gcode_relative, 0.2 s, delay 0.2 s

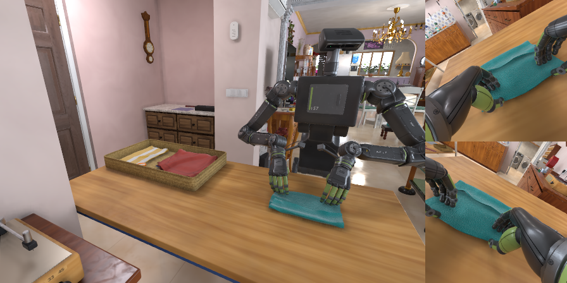R 438 -108 818, 10 27 -96, 99 5 12, 25, tips 15 27 124, 21 67 125, 4 67 125, -12 68 121, -28 70 109. L 436 39 819, 10 -25 -96, -99 4 -11, 26, tips 16 -27 124, 21 -67 125, 4 -67 125, -12 -68 122, -28 -69 109. Base. Camera 1284 -21 1295, -85 -44 -31, -46 89 -1

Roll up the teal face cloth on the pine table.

T1 G91 G1 X-0.7 Y0.5 Z-0.1 A0.1 B-0.9 C0.0 S17.0
T1 M100 (middle) 0.0 -1.0 0.0
T1 M100 (little) 0.9 -1.8 0.0
T2 G91 G1 X-0.9 Y0.3 Z-0.9 A-0.6 B-1.2 C-0.5 S16.3
